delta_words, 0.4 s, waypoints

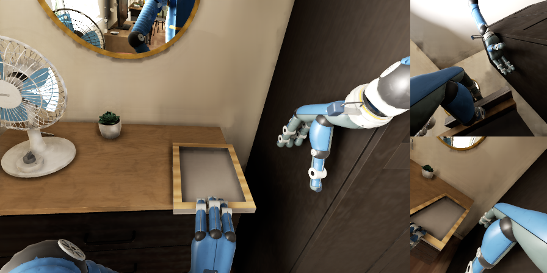R 314 378 525, 0 100 0, -15 0 99, 154, tips 26 -17 196, 37 167 199, 7 168 200, -22 168 194. L 107 554 474, -1 0 100, -1 100 0, 17, tips 27 -51 197, 37 -94 199, 7 -94 199, -22 -94 193. Camera 568, 7 54 84, 99 -13 0

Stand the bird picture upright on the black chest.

R right 0 tipaway 0 L up 27 away 3 tipnear 5 tipright 1 close 14t502477493i499515495m501509497r500503499
